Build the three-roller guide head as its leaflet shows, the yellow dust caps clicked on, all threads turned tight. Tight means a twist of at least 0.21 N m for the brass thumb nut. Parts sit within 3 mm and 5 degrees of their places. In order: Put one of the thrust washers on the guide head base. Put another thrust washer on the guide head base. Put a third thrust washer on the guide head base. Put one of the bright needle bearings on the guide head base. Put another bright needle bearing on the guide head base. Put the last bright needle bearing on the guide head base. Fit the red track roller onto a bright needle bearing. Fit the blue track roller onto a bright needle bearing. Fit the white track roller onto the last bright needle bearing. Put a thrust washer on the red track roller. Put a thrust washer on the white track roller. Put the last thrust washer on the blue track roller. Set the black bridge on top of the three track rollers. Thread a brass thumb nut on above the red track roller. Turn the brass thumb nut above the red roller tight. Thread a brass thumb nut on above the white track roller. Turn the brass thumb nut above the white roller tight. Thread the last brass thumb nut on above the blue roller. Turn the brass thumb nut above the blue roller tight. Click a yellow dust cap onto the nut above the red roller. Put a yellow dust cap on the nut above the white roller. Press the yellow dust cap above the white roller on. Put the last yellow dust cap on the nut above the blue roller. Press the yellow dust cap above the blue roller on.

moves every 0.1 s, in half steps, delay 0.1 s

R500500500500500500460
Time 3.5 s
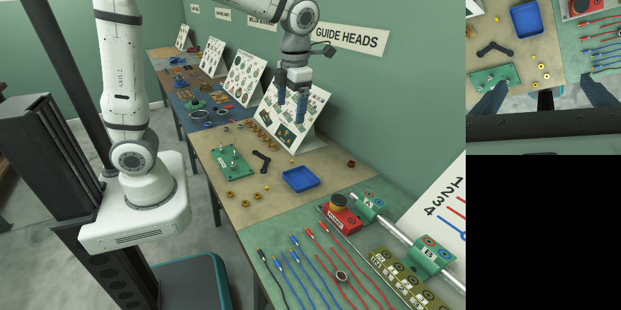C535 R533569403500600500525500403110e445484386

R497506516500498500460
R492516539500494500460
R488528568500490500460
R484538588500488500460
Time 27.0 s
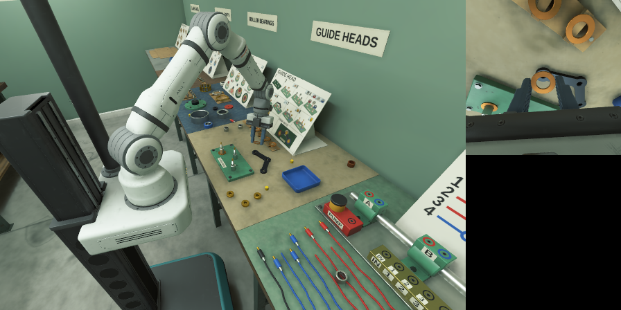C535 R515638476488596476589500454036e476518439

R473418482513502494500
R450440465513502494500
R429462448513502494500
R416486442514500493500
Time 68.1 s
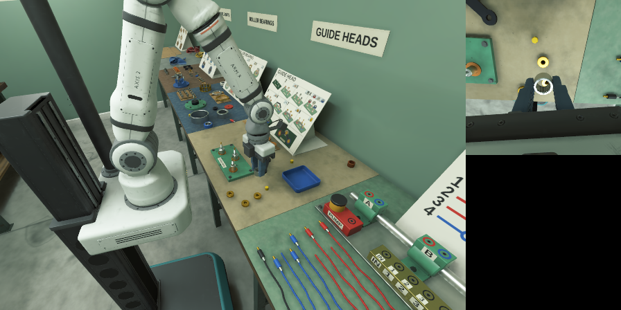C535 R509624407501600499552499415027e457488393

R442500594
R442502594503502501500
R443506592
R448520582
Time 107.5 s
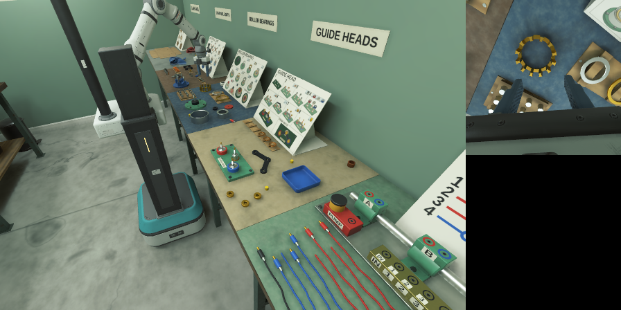C535 R433625681500600499591500458062e388511621

R558502550502464499500
R558502550502464499500
R558500550500464500500
R558502550500466500500
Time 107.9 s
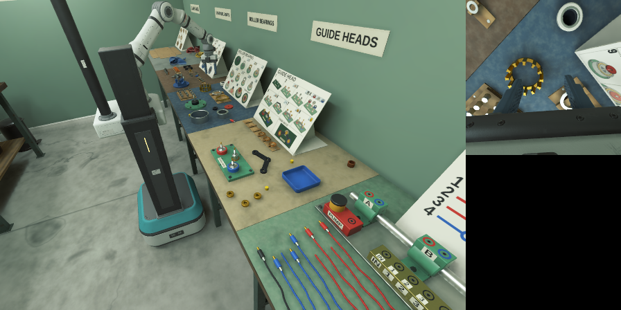C535 R445625692500600499599500484062e395522627

R558504550500466500500
R557506548502464499500
R556512546502464499500
R549530542500464500500
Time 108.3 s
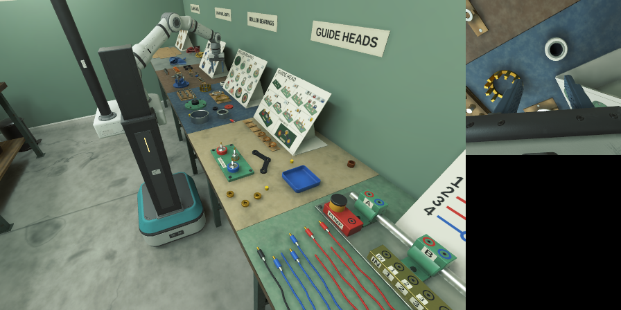C535 R457626702499600500599501510062e402537634

R540546535500466500500
R522560520502466499500
R508564506502468499500
R500558500501478497500
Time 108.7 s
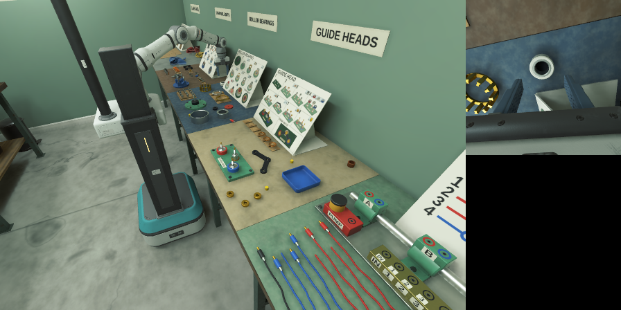C535 R463638707499600500594501535062e407552638

R500546500499490498500
R498526501500496500500
R500508500
hold
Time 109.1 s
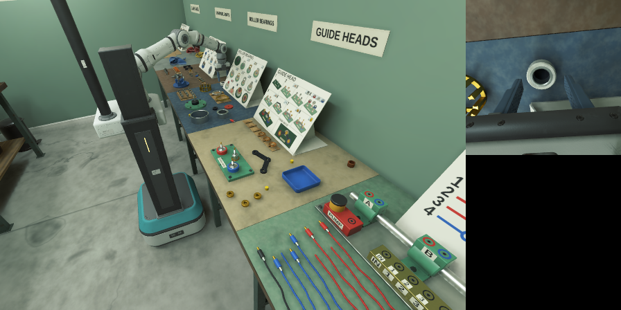C535 R463645707500600500592500540062e407555639

hold
R496512501
R492522501
R494526500
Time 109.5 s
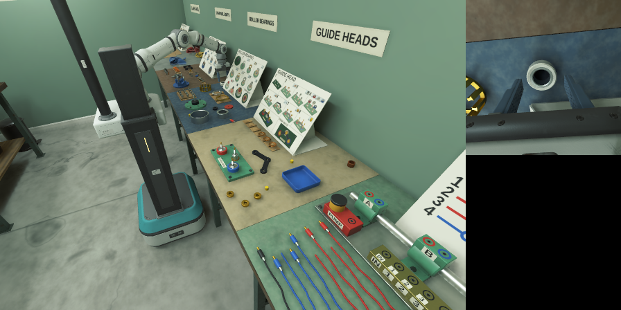C535 R462647707500600500592500540062e407556639

R498526501
R500524500
R500520500
R500512500
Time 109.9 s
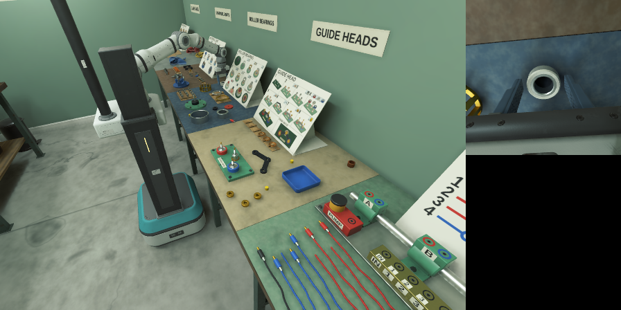C535 R462652707500600500592500540062e407559640

hold
hold
R500498500500500500476
hold
hold
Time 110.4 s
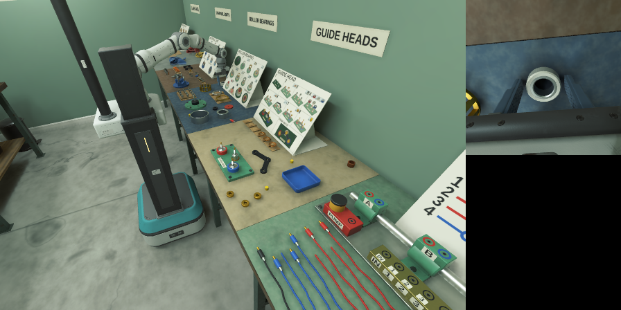C535 R462653707500600500592500540057e407559640

hold
R499500498
hold
hold
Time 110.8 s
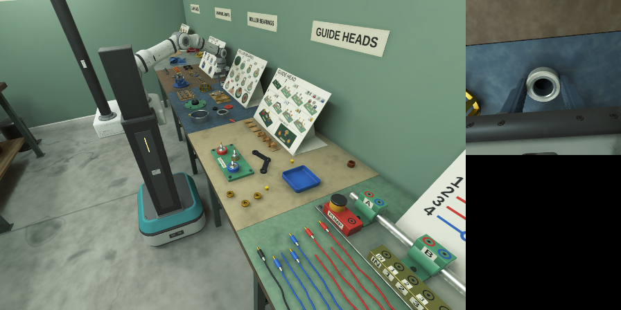C535 R462653707500600500592500540049e407559640

hold
R500476500
R500450500
R500426500500504500500
R499416496500510500500
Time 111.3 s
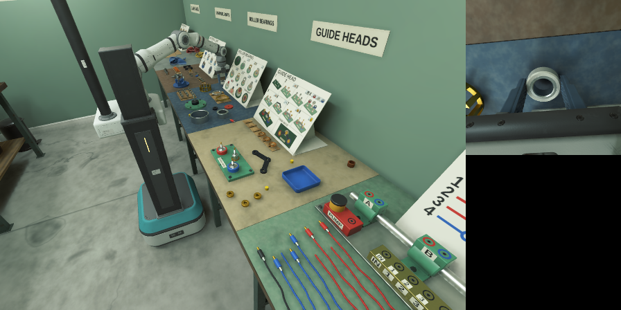C535 R462646707500600500592500540049e407554639

R490420478500512500500
R477434453500512500500
R465454430500512500500
R458474415500514500500
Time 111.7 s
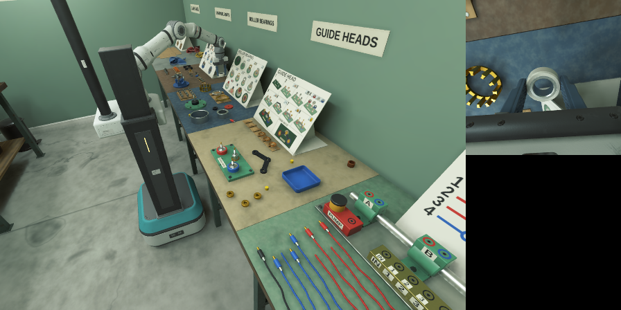C535 R459631700500600500595500531049e402535632

R456486405498514501500
R461490401498514501500
R471490398500514500500
R477492398501514502500
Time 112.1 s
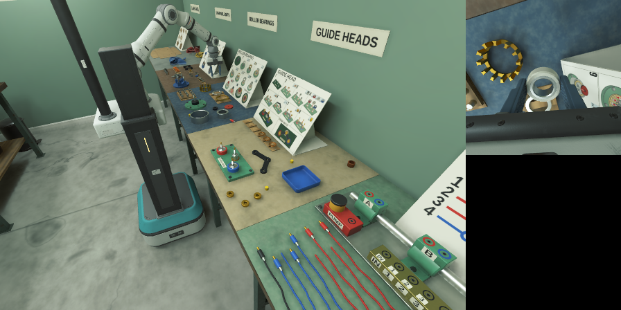C535 R450628680500600500598499521049e397517620

R487492395499514503500
R494492396498514501500
R500490396498514501500
R502490396498514501500
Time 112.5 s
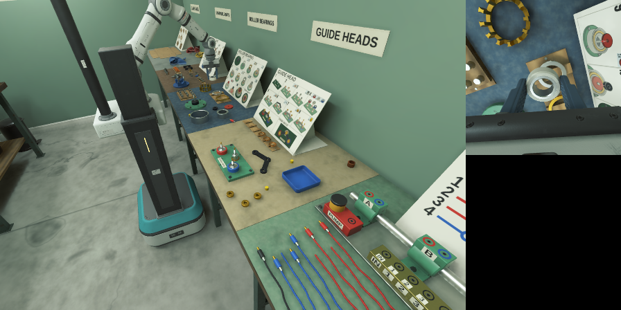C535 R448626658500600500599500511049e395507608

R504492395500516500500
R502492396500516500500
R500492398498514501500
R502492404498512501500
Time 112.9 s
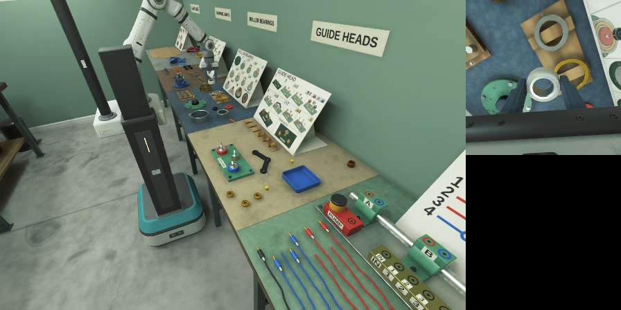C535 R449625635500600501600500499049e394500596

R503494423500510500500
R501494447499508498500
R500498475
R500498494
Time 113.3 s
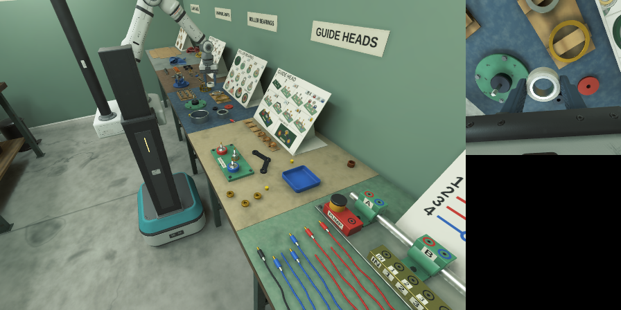C535 R449624620500600500600500492049e392497589

R502500499
hold
hold
B497500499
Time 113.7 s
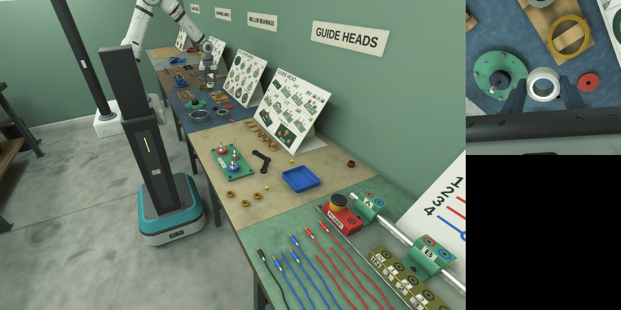C535 R449624620500600500600500492049e393497589

B492500497
B486500494
B481500491
B475500487
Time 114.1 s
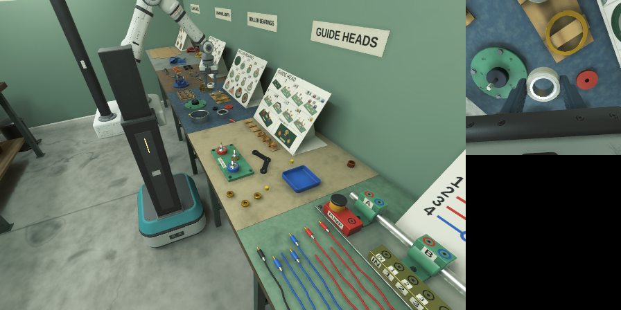C535 R451624616500600500600499492049e395497584

B470500485
B465500482
B460501480
B456501478
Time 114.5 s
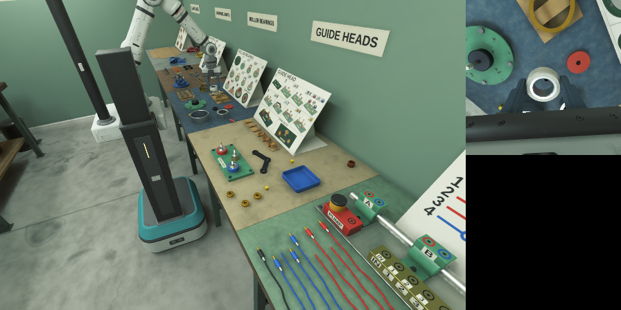C535 R458624600500600500599500489049e401497569

B453501477
B450501474
B447502472
B446502472
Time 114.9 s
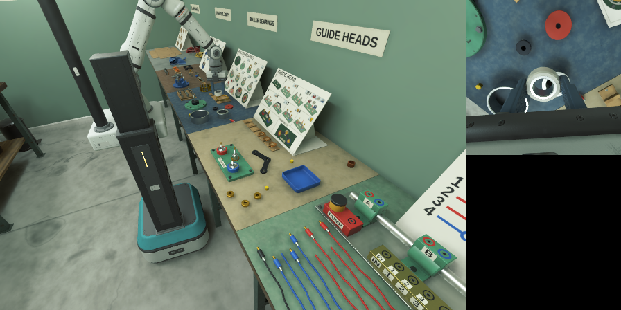C535 R468624576500600500599500484049e410497546

B445502473
B445503472
B445503473
B446503475
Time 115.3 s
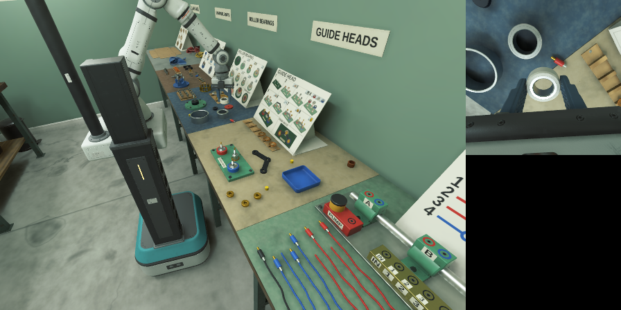C535 R478624546500600500598500478049e418497520

B447504477
B449504479
B452504484
B455504487
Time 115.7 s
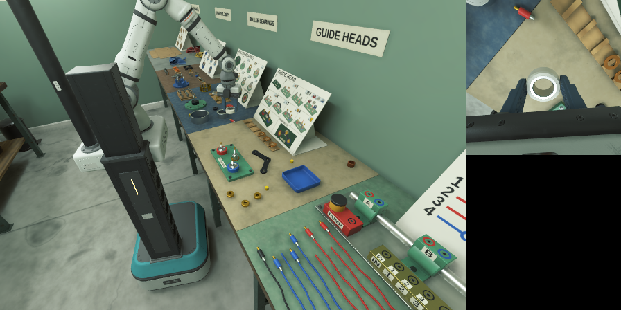C535 R486624516500600500596500471049e425497495

B459504491
B464504495
B468504497
B473504499
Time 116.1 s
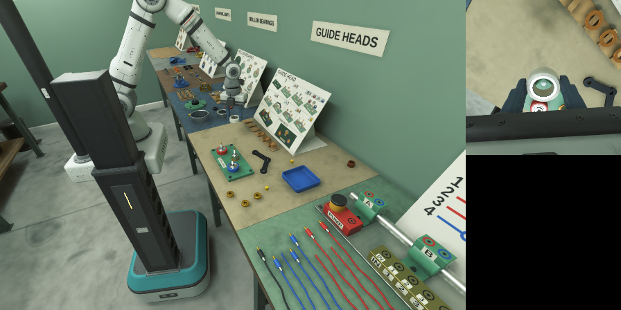C535 R491624494500600500594500466049e429497477

B478505500
B483505501
B489505502
hold
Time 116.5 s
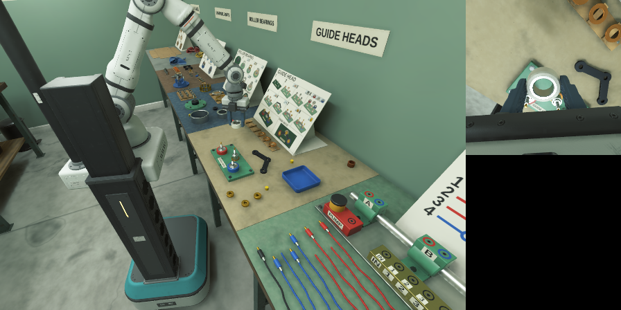C535 R493624484500600500594500465049e430497470

hold
hold
hold
hold
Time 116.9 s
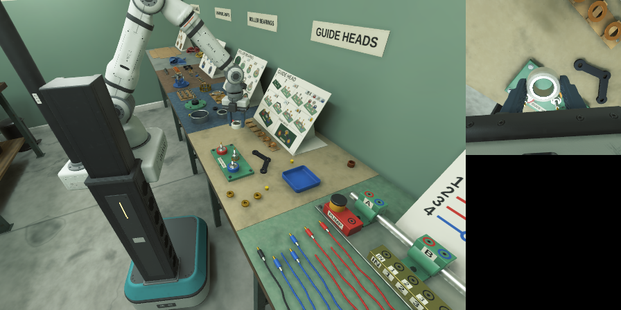C535 R493624484500600500594500465049e430497470

R500500483500514500500 B500500500
R502500463500528500500
R503500453500534500500
R504502450500536500500
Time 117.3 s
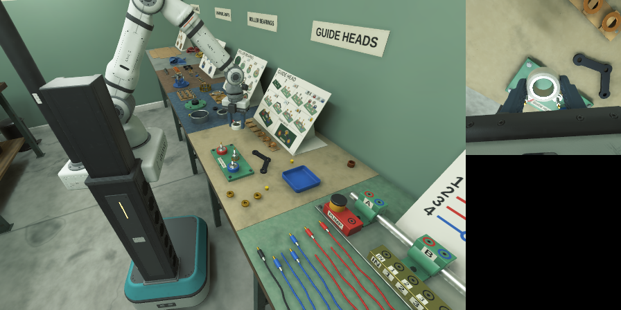C535 R493624479500600500588500453049e430497467

R504504450500538500500
R502506451500536500500
R503512453500536500500
R502518457500536500500
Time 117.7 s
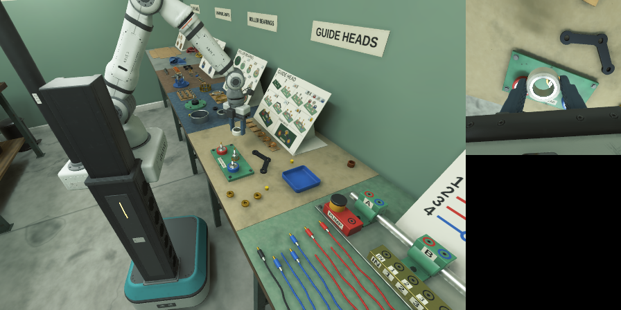C535 R494625468500600500572500431049e432498462

R503526471498530501500
R501530485498522501500
R501522496500512500500
hold
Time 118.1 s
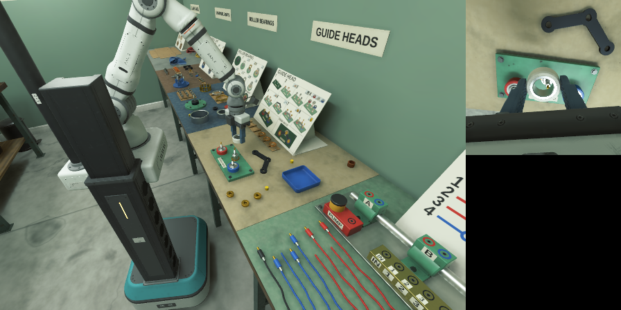C535 R495631462500600500557500418049e436500460

hold
hold
R487504488
R474514475
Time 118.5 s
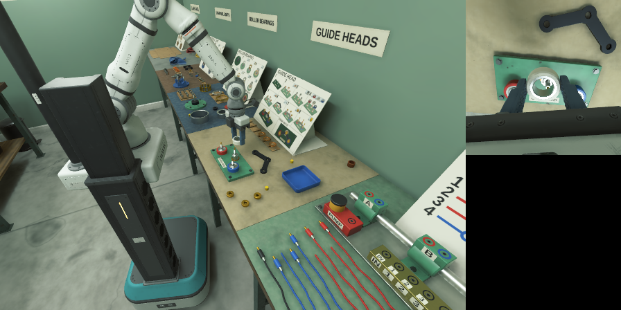C535 R495631462500600500557500418049e436500460

R476526474
R486536484
R494540494
R497536499
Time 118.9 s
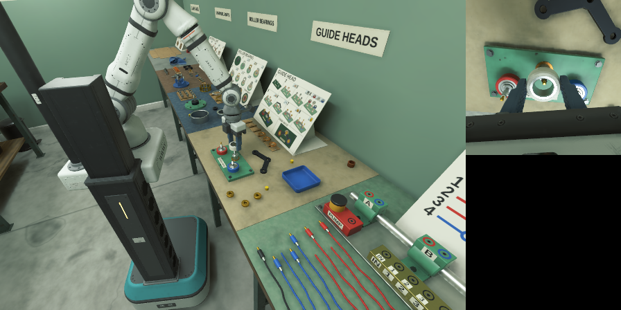C535 R490638458500600500557500418049e439502458

R500520500
hold
hold
R500500500
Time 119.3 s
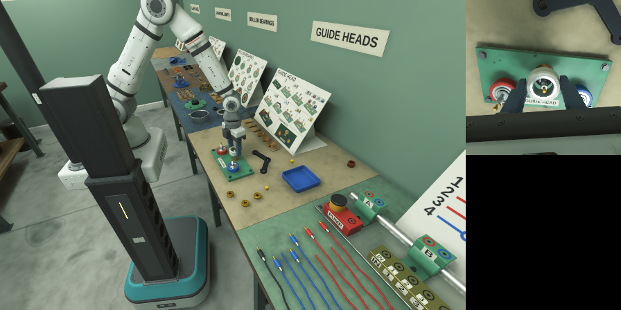C535 R490641458500600500557500418049e441504458

hold
R502506499
R501512497
R499520498
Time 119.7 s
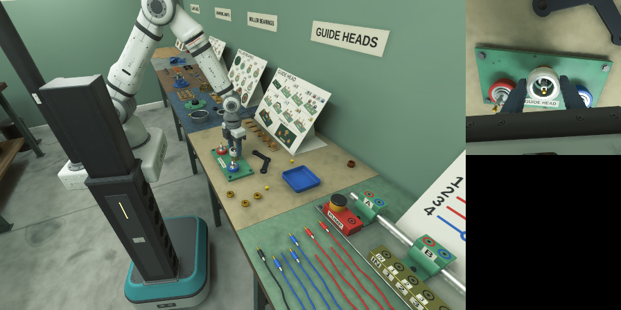C535 R491643457500600500557500418049e442505458

R500524500
R500524500
R500520500
R500512500
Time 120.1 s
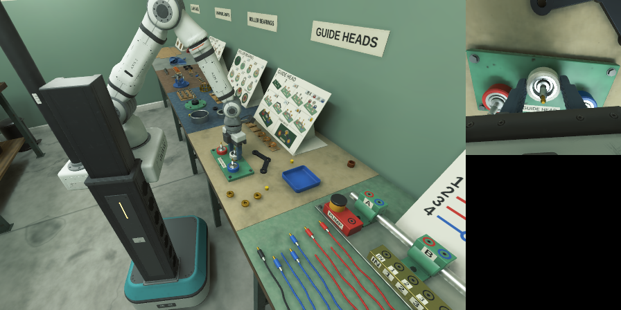C535 R491648457500600500557500418049e445508458

hold
hold
hold
R498500501500500500510
R498500501500500500509
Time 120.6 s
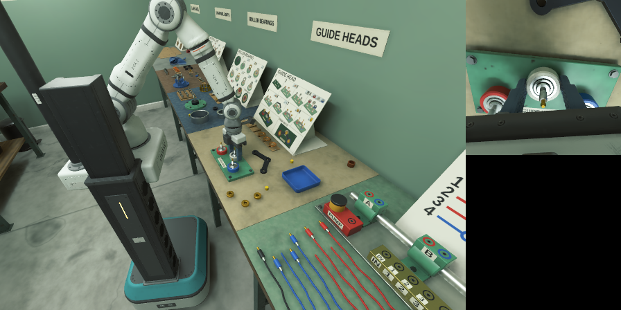C535 R491649457500600500557500418049e446508458

hold
hold
R500486500
R500462500
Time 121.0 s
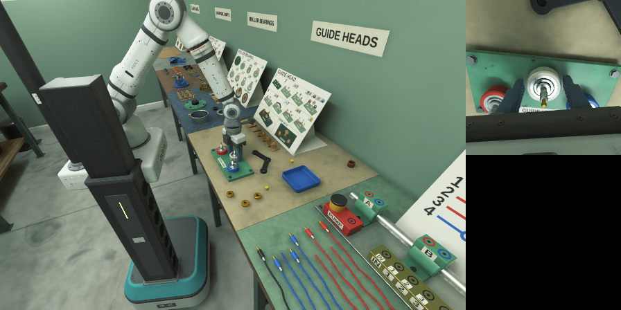C535 R490649457500600500557500418058e445508458

R500436500500498500500
R500418500500494500500
R508416510500492500488
R520424527500490500500
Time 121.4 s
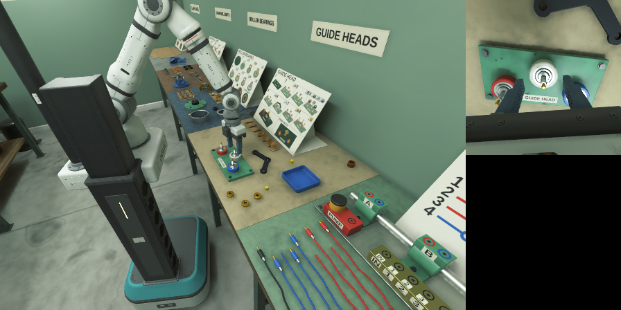C535 R491634458500600500559500419058e434499458

R535446551500488500500
R551470573500486500500
R560488587500486500500
R563496590500488500500
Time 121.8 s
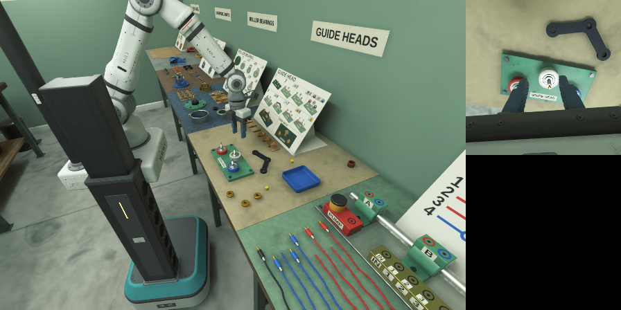C535 R499624470501600500566500425046e435500465

R563500590500488500500
R563500590500488500500
R561504591500486500500
R561510589502486499500
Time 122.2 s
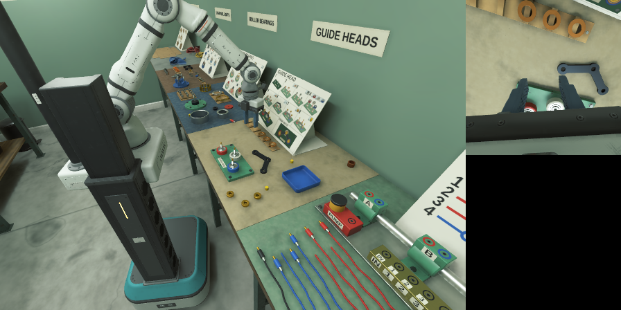C535 R512624490500600499573500431046e443507475

R556526580501488497500
R546546565501488497500
R530564544500488500500
R515576520500490500500
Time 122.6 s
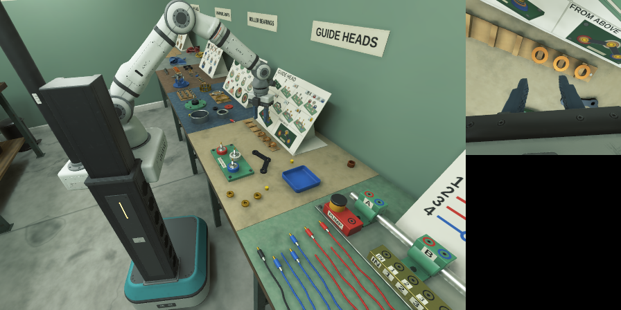C535 R523631506500600500579499439046e452519483

R505574507502492499500
R500560500
R499538498
hold
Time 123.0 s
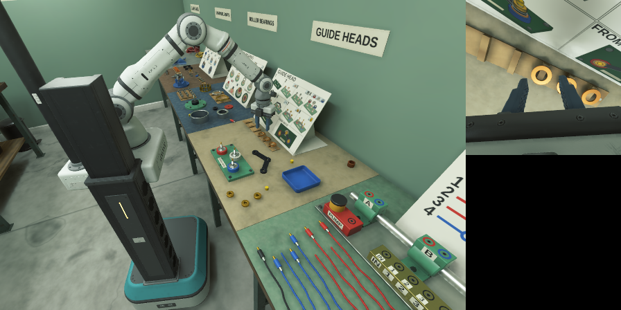C535 R524645507500600500582500442046e457526485

R500502500
hold
hold
R496508501
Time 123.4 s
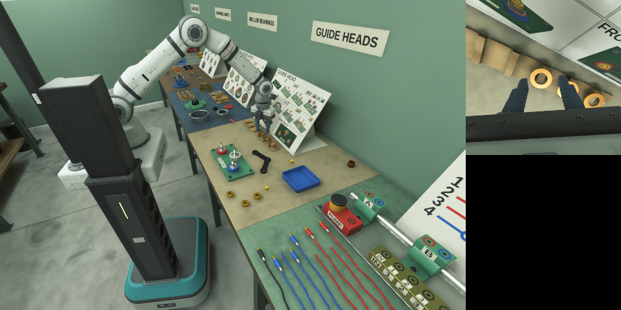C535 R524646507500600500582500442046e457526485

R494518502
R496522501
R498518501
R498510501
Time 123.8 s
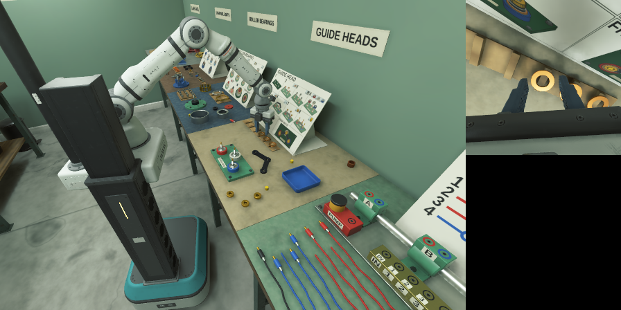C535 R524650507500600500582500442046e458528485

hold
hold
R500498500500500500479
hold
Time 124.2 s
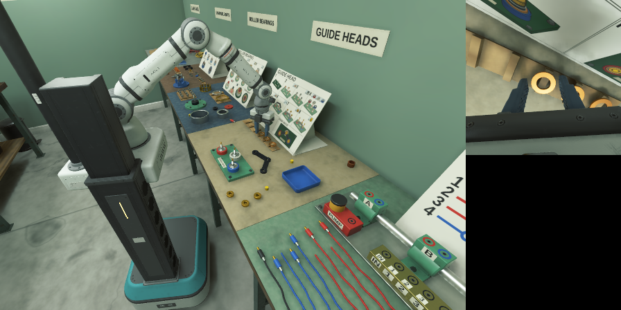C535 R523651508500600500582500442046e458528486

hold
hold
hold
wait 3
R500474500
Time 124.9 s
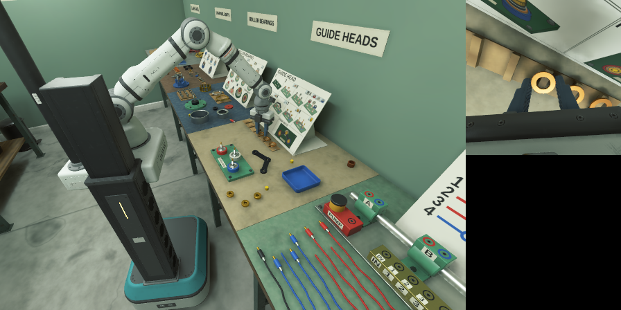C535 R523651508500600500582500442036e458528486

R500446500
R497420499
R494412496
R480414484
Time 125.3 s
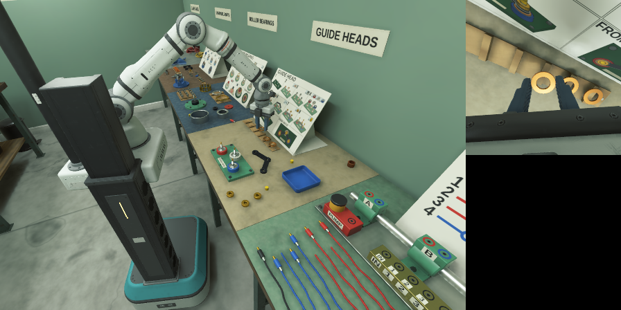C535 R523638507501600500582500442036e453520484

R459426468500502500500
R436450450
R419472437498502501500
R412488431
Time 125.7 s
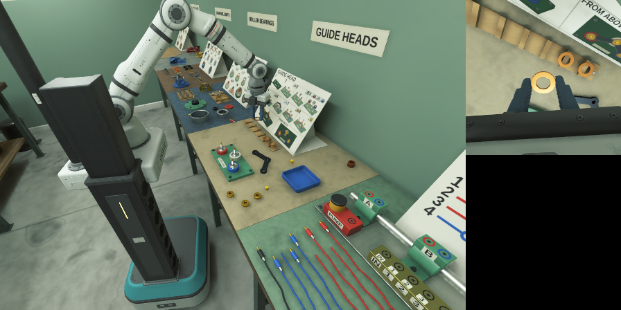C535 R513625499501600500581499441036e441506477

R411496432
R411500432501502502500
R412500431
R412504429
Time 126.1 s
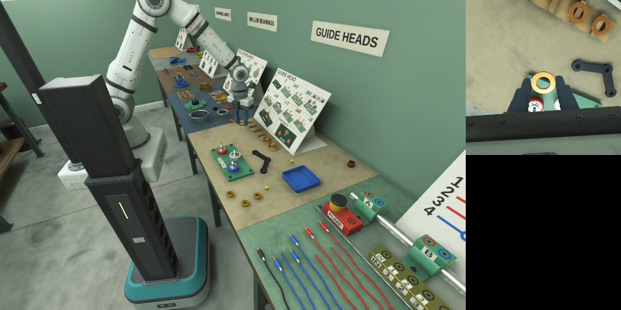C535 R494624484501600500580500440036e429497469

R413510433498502501500
R428528445
R445548458
R471560476500502500500
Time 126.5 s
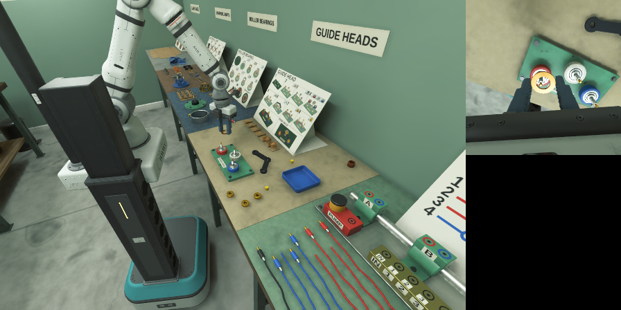C535 R477628471501600500580499440036e425494464

R491562493500502500500
R500556500
R501544502
R500522500
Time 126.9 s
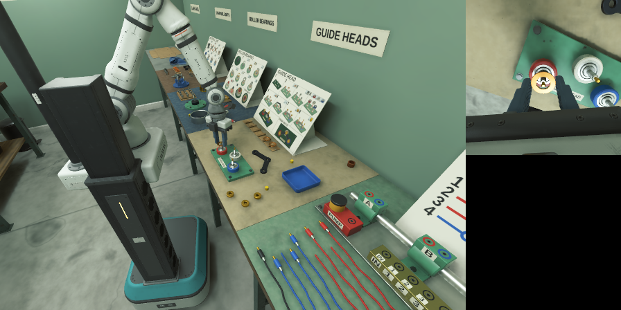C535 R475641469501600500579499439036e434499465

hold
hold
R500500500
hold
R500506500
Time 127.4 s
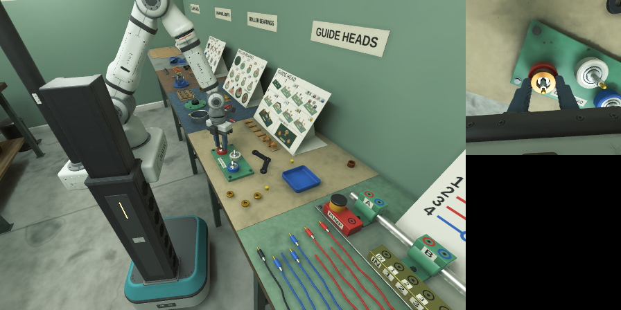C535 R475643469501600500579499439036e435500465

R500510500
R500510500
R500506500
hold
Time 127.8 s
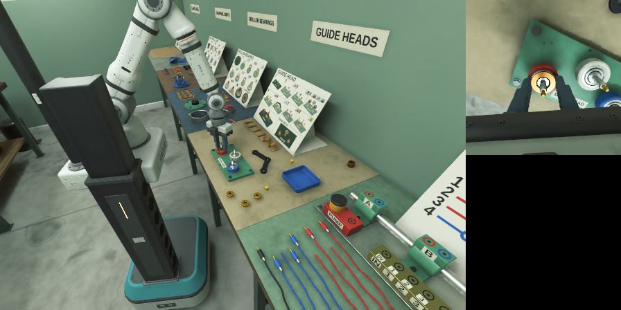C535 R475645469501600500579499439036e437501465

hold
R500500500
hold
R500500500500500500510
R500500500500500500509
hold
